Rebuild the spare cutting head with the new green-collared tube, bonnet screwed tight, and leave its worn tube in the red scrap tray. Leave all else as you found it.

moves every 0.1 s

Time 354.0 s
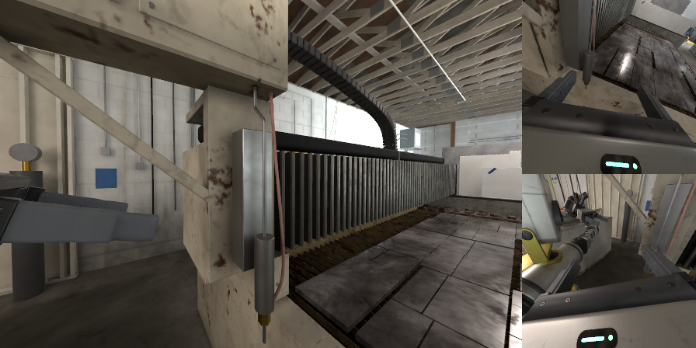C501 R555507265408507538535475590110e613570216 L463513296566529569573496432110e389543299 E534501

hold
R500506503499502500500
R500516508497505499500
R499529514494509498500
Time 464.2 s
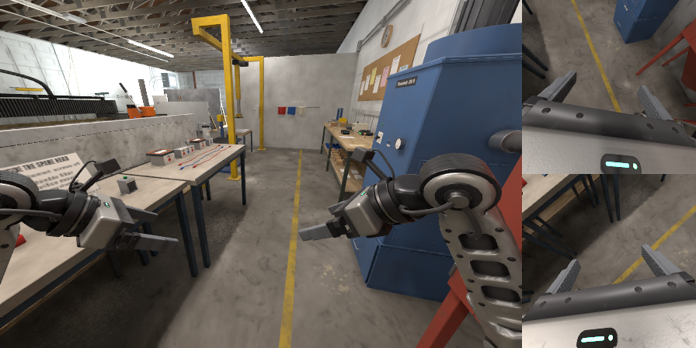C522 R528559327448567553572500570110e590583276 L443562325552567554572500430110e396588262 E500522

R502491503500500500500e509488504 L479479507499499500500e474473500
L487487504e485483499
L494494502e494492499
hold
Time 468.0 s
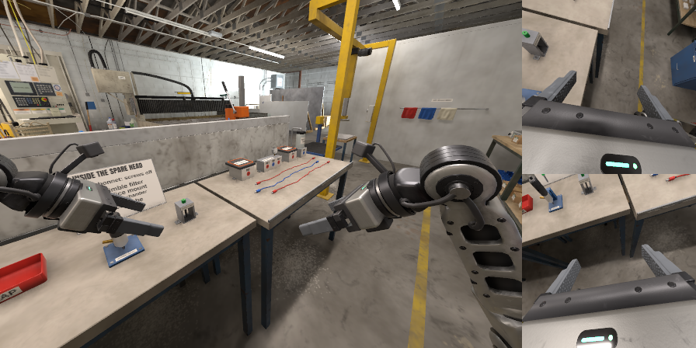C522 R528557327448567553572500570110e591580280 L438557327552567553572500431110e387580262 E500522

B530501530
B518500518
R502499498 L502499499 B507500508
R501499498 B505500508
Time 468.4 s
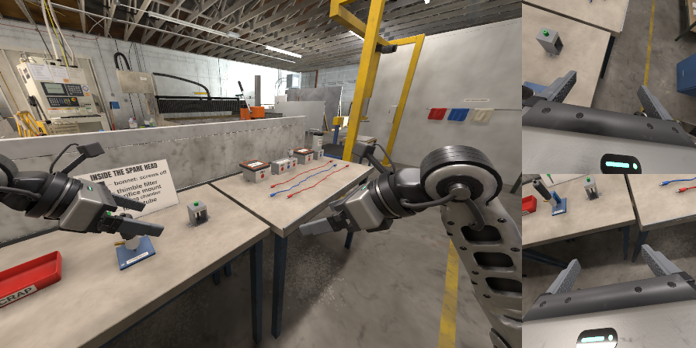C522 R528557327448567553572500570110e592580276 L438557327552567553572500431110e389580262 E500522

B511500517
L498501500 B520500530
B527501542
B534502552
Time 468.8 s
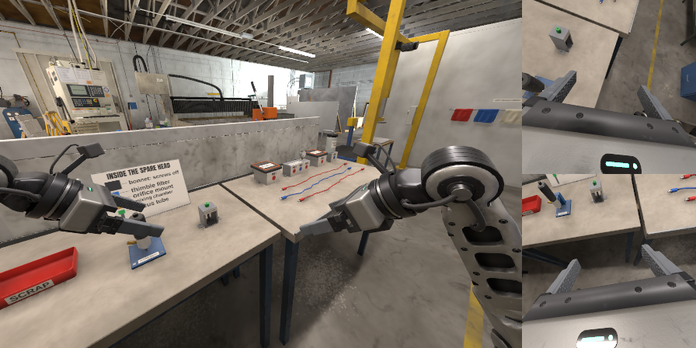C522 R528557327448567553572500570110e592580277 L438557327552567554572500431110e388580262 E500522

R499500500 L499500500 B539502561
B544502568
R499500501 B547503574
B549504578
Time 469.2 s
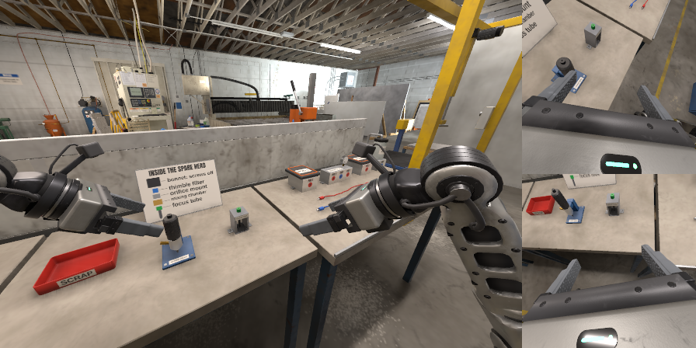C522 R528557327448567553572500570110e592580277 L438557327552567554572500431110e388580262 E500522

B550504579
B550504579
R500500500 B549503577
B546503574
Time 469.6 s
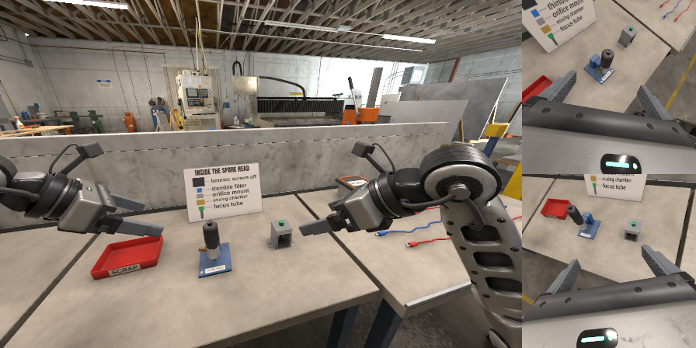C522 R527557327448567553572500570110e590580282 L438557327552567553572500431110e387580261 E500522

B543503568
B538503561
B533502552
B527501542
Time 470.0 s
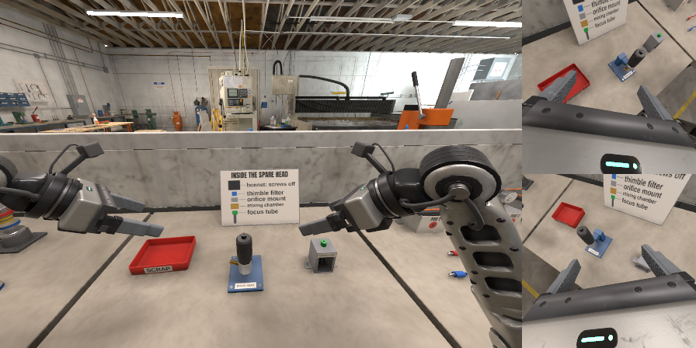C522 R527557327449567553572500570110e592580277 L438557327552567553572500431110e388580262 E500522

B520500532
R501500499 L501499500 B512500520
B505500508
R502499498 L501499499
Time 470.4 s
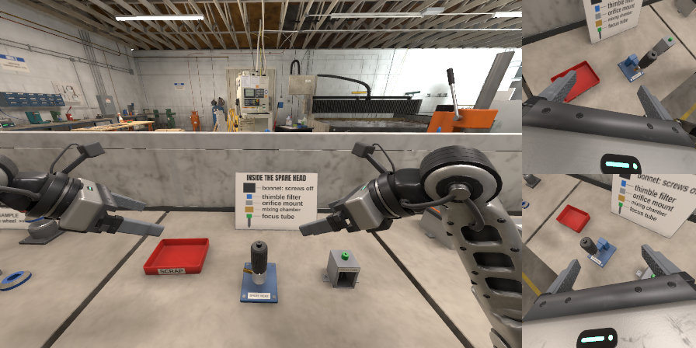C522 R528557327449567553572500570110e592580277 L438557327552567553572500431110e389580262 E500522

hold
hold
hold
E500502
E500519
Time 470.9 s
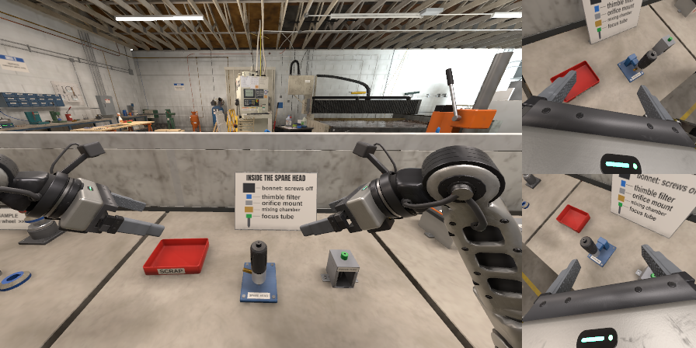C522 R528557327448567553572500570110e592580277 L438557327552567553572500431110e389580262 E500522

E500546
E500573
E500584
E500572
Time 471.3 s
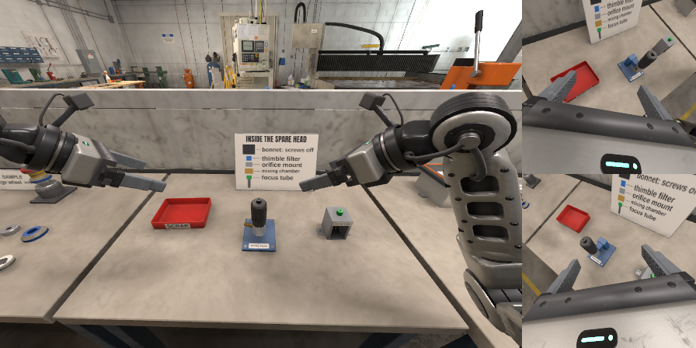C536 R528551328448567553572500570110e592574278 L438551328552567553572500431110e388574263 E500536

hold
hold
hold
hold
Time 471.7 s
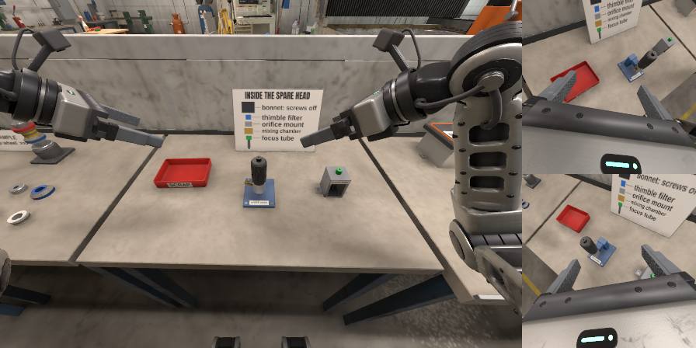C545 R528548330448567553572500570110e592570280 L438548330552567554572500431110e388570265 E500545

hold
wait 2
R497501501497507501500e502494503
R493503503493515503492e503487508
R487505504489524505500e502476515
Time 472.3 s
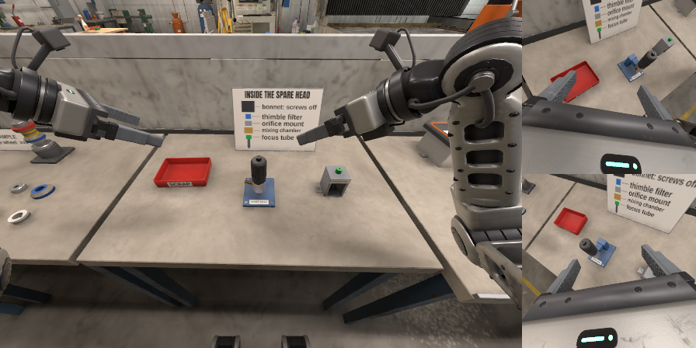C545 R526549330453569555579504562106e593568281 L438548330552567554572500431110e388570265 E500545

R483507505485532506490e499467522
R482508506482538507500e489461528
R481509505481541507493e481461530
R479509504481542508500e475459529
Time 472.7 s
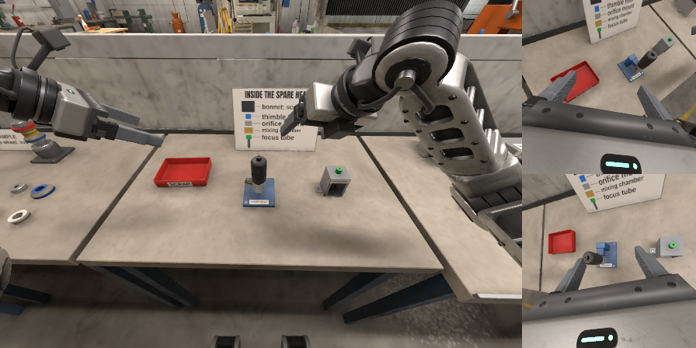C545 R519552333476579556597522511089e589553292 L438548330551567554572500431110e388570265 E500545

R479509503481542508494e472459525
R479510502481542508500e470461521
R479510502481542507493e469462517
R478509501481542508500e470463513
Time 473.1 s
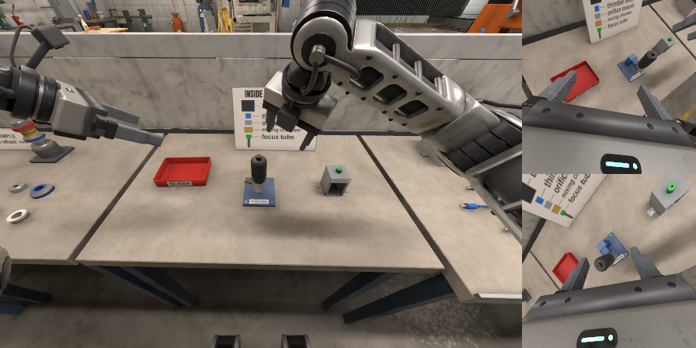C545 R510555334498592540581525447076e576535302 L438547330551567554572500431110e388570265 E500545

R477508501481542508494e472464508
R477509500481542508500e474467505
R478510500482541508496e476474503
R480514501484535507500e481491502
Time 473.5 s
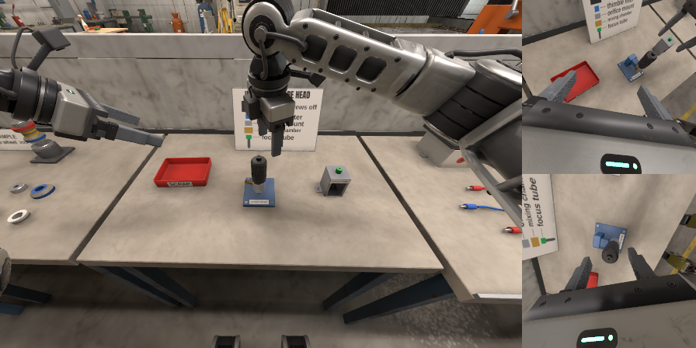C545 R500560334504599512532510406066e565522304 L438548330552567554572500431110e388570265 E500545

R484518501488527506500
R490527500493515503500
R494533500
R498536500500501500500
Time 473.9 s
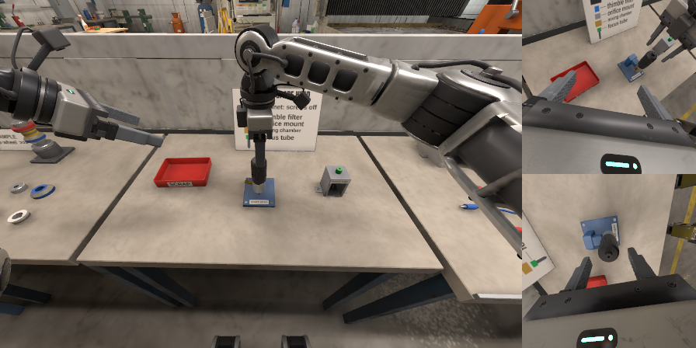C545 R495571334500600500506500400066e560527305 L438548330552567554572500431110e388570265 E500545

R500536500
R500530500
R500522500
R500511500
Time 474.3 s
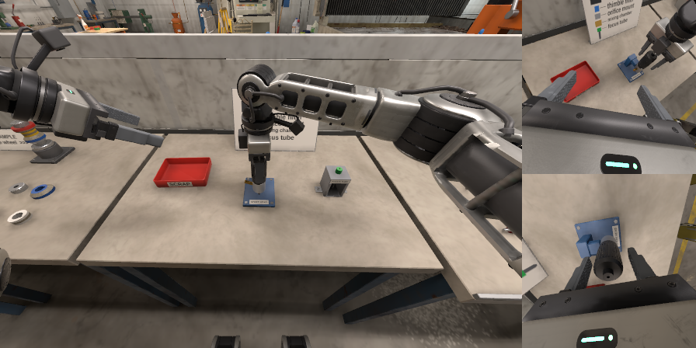C545 R495583334500600500506500400066e561533305 L438548330552567554572500431110e388570265 E500545

hold
R500500500
hold
R500500500500500500460
R500500500500500500460
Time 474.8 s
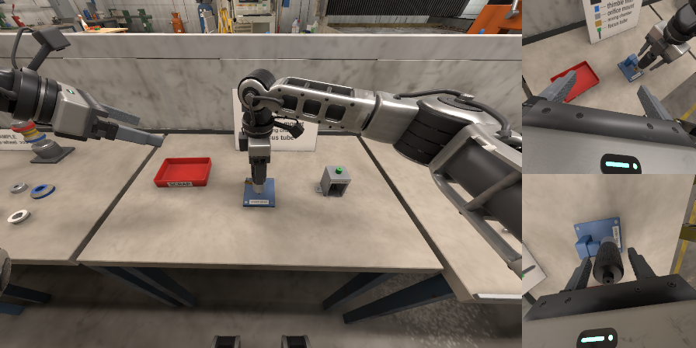C545 R495584335500600500506500400054e561534305 L438548330552567554572500431110e388570265 E500545

R500500500500500500460
R500500499500500500490
R500500499500496500490
R500500499500476500490
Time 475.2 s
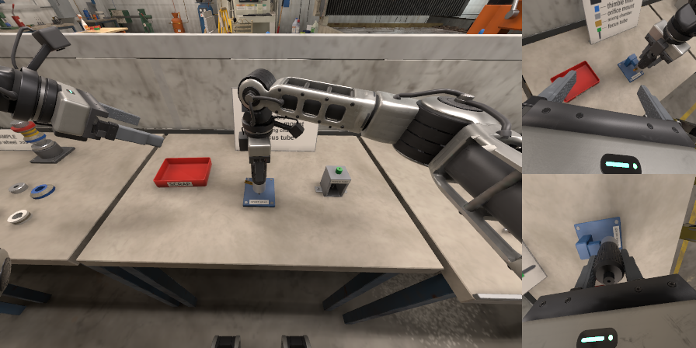C545 R495584335500600500507500400042e561534305 L438548330552567554572500431110e388570265 E500545

R500500499500454500500
R500500499500442500500
R500500499500440500500
R500500499500440500500
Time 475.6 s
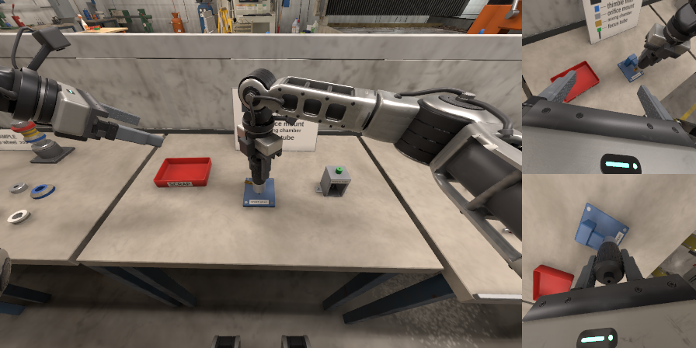C545 R495584335500600500573500431042e561533305 L438548330552567554572500431110e388570265 E500545

R500500499500440500500
R500500499500440500500
R500500499500441500500
R500500499500441500500
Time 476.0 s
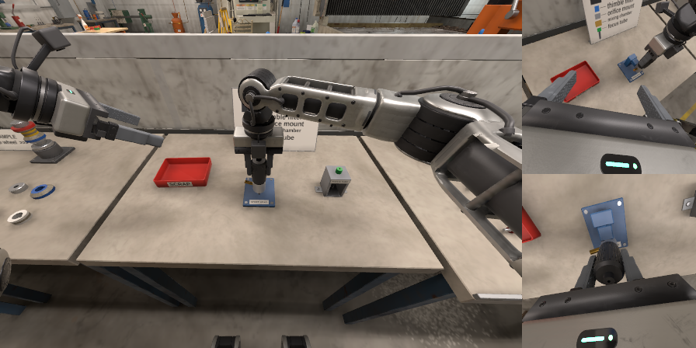C545 R495584335500600500599500511042e561533305 L438548330552567554572500431110e388570265 E500545

R500500499500440500500
R500500499500440500500
R500500499500441500500
R500500499500441500500
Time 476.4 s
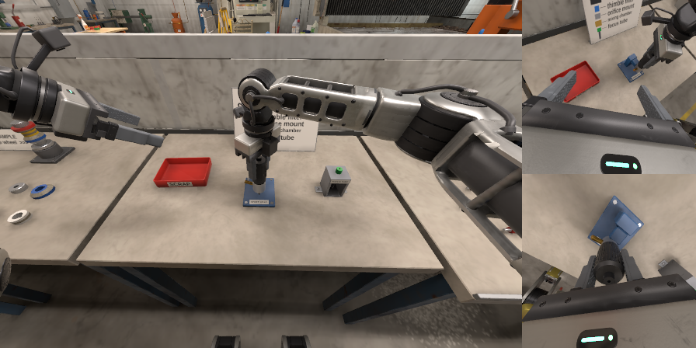C545 R495584335500600500557500582042e561532305 L438548330552567554572500431110e388570265 E500545

R500500499500440500500
R500500499500440500500
R500500499500441500500
R500500499500441500500
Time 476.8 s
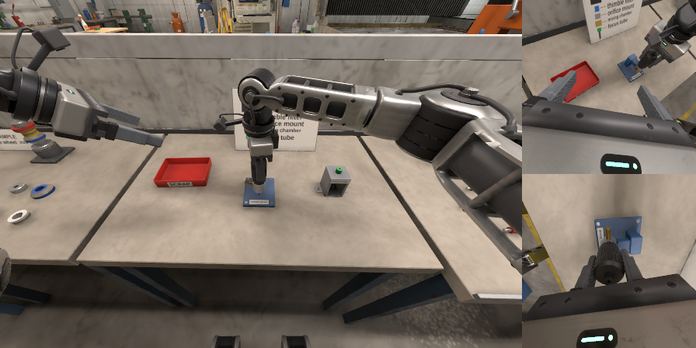C545 R495584335500600500475500597042e561532305 L438548330552567554572500431110e388570265 E500545

R500500499500440500500
R500500499500440500500
R500500499500441500500
R500500499500441500500
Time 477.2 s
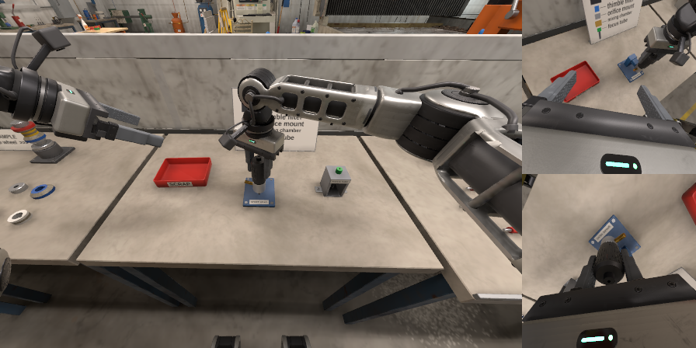C545 R495584335500600500410500544042e561531305 L438548330552567554572500431110e388570265 E500545

R500500499500440500500
R500500499500440500500
R500500499500441500500
R500500499500441500500
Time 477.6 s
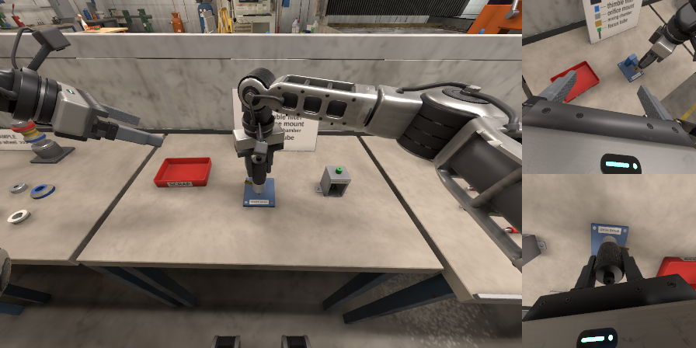C545 R495584335500600500404500470042e561531305 L438548330552567554572500431110e388570265 E500545

R500500499500444500500
R500500499500464500500
R500500499500486500500
hold
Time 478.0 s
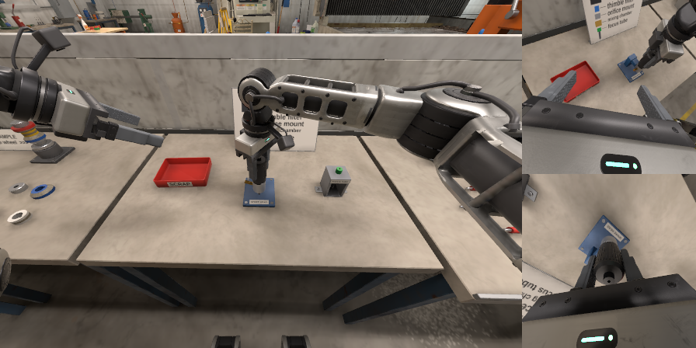C545 R495584335500600500441500419042e561531305 L438548330552567554572500431110e388570265 E500545

hold
R500500499500525500510
R500500499500550500500
R500500500500561500500
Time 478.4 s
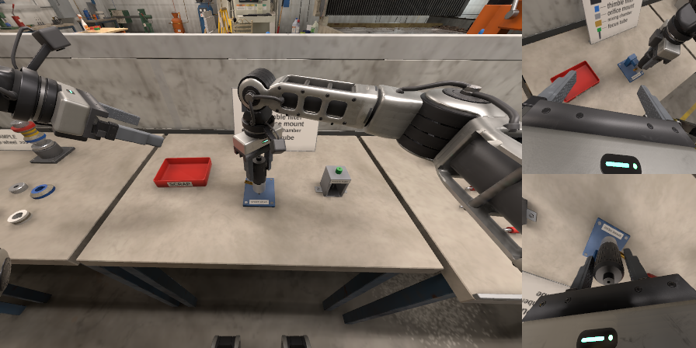C545 R495584334500600500417500444052e561531305 L438548330552567554572500431110e388570265 E500545

R500500501500561500500
R500500500500561500500
R500500500500562500500
R500500500500562500500
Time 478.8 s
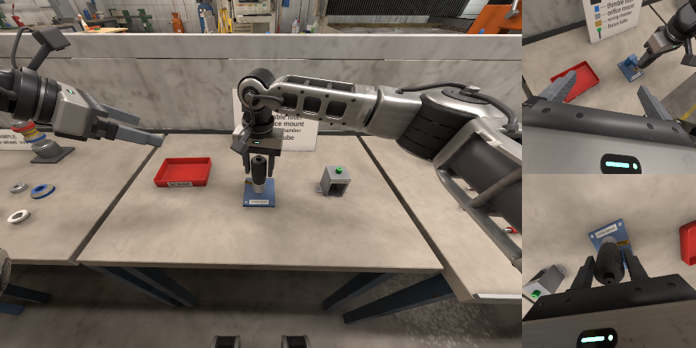C545 R495584335500600500405500530052e561531305 L438548330552567554572500431110e388570265 E500545

R500500500500562500500
R500500500500561500500
R500500500500561500500
R500500500501562500500
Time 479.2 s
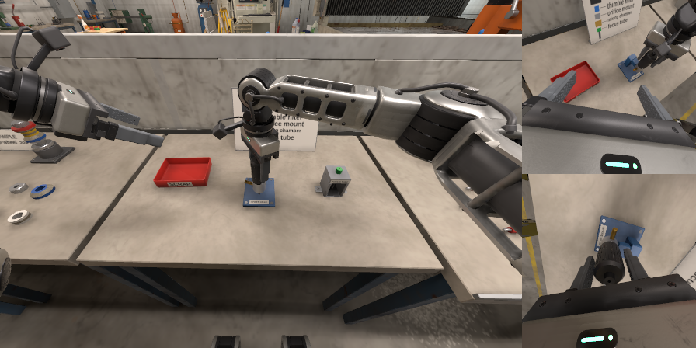C545 R495584335500600499464501593052e561532305 L438548330552567554572500431110e388570265 E500545

R500500500501562500500
R500500500500562500500
R500500500500562501500
R500500500500561500500
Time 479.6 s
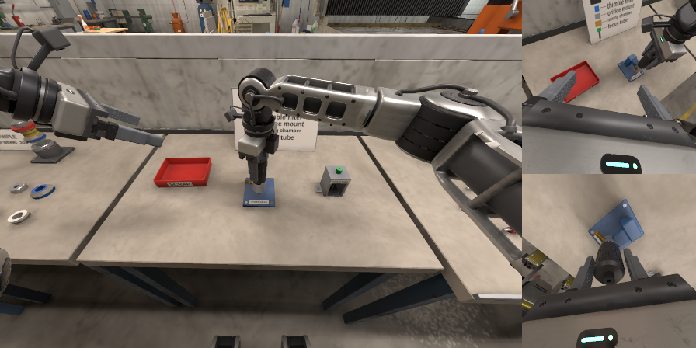C545 R495584335500600500551500586052e561532305 L438548330552567554572500431110e388570265 E500545

R500500500500561500500
R500500500500562500500
R500500500500562500500
R500500500500561500500
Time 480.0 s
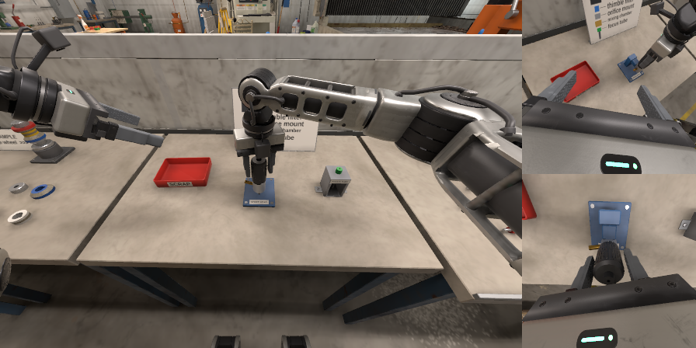C545 R495584335500600500597500524052e561533305 L438548330552567554572500431110e388570265 E500545

R500500500500561500500
R500500500500562500500
R500500500500562500500
R500500500500561500500
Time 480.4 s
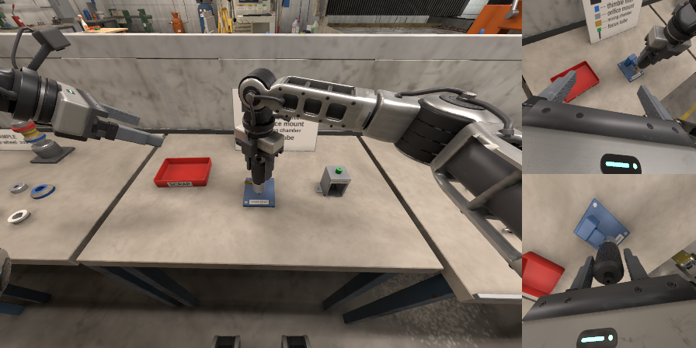C545 R495584335500600500572500430052e561533305 L438548330552567554572500431110e388570265 E500545

R500500500500557500500
R500500500500537500500
R500500500500510500460
R500500500500477500460
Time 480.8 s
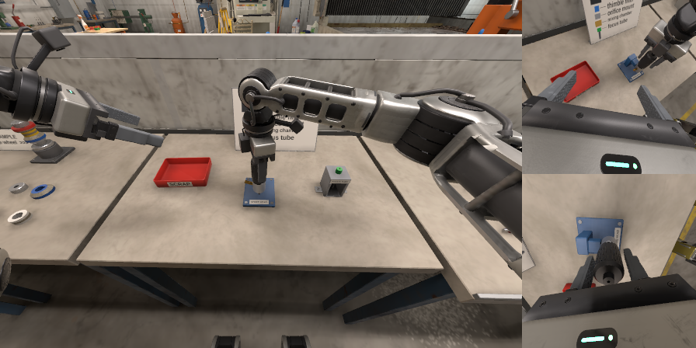C545 R495584335500600500526500403052e561534305 L438548330552567554572500431110e388570265 E500545

R500500499499452500460
R500500499500441500500
R500500499500439500500
R500500499500438500500
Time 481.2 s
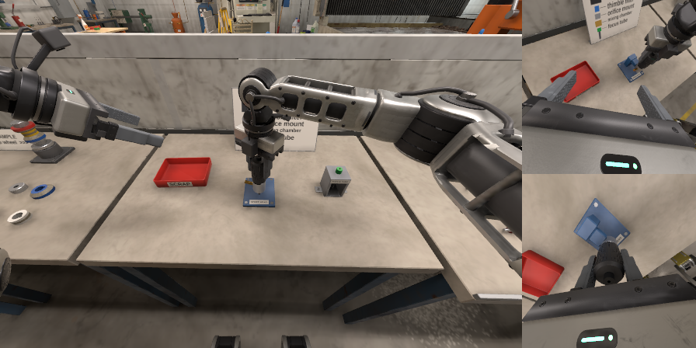C545 R495584335500600500586500450042e561533305 L438548330552567554572500431110e388570265 E500545

R500500499500438500500
R500500499500438500500
R500500499500438500500
R500500499500438500500
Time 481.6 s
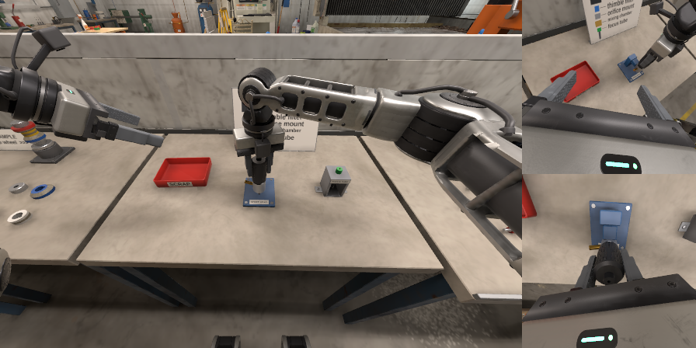C545 R495584335500600500593500537042e561532305 L438548330552567554572500431110e388570265 E500545

R500500499500438500500
R500500499500438500500
R500500499500438500500
R501500499500439500500
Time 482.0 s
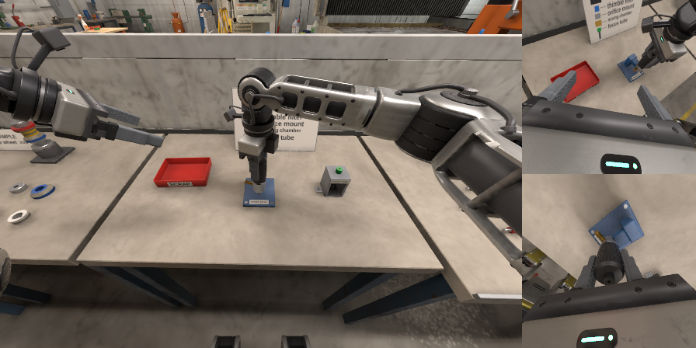C545 R495584335500600500529500596042e561532305 L438548330552567554572500431110e388570265 E500545

R501500499500439500500
R501500499500438500500
R500500499500438500500
R500500500500438500500
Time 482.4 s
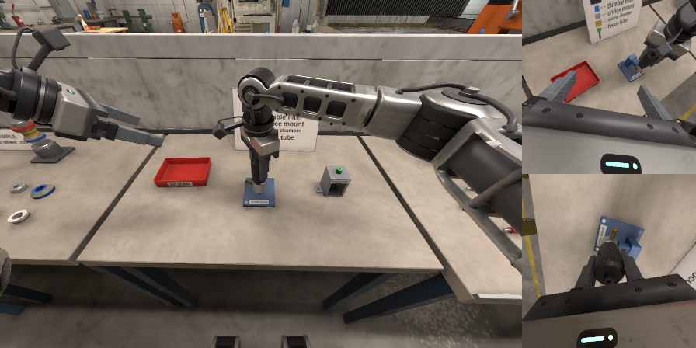C545 R495584335500600500443500582042e561532305 L438548330552567554572500431110e388570265 E500545

R500500500500438500500
R500500500500438500500
R500500500500439500500
R500500500500439500500
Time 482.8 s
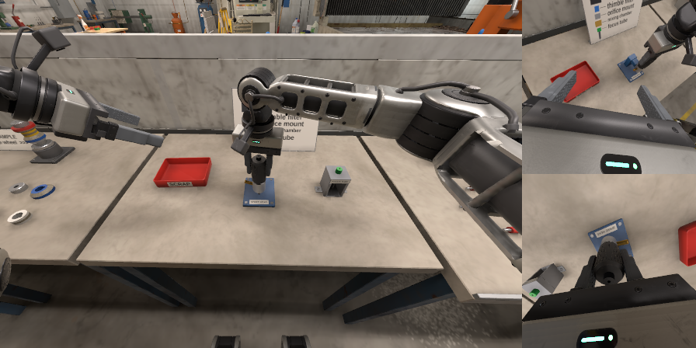C545 R495584335500600500401500517042e561531305 L438548330552567554572500431110e388570265 E500545

R500500500500442500500
R500500500500463500500
R500500500500486500500
hold
